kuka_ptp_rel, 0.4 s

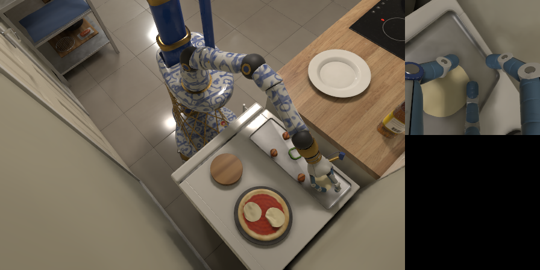R joints -32 62 -33 60 62 22 29, 824 213 36, 72 19 -67, 48 -83 29, 41, tips 0 -28 146, 24 14 147, -25 14 147. Torso joints 463. Base. Camera 869 -254 1135, -42 11 -90, 47 88 -11

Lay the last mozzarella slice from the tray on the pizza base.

PTP_REL {A1 1.85, A2 -1.50, A3 3.44, A4 1.52, A5 0.98, A6 -0.57, A7 -5.29}
GRIP(40.6)
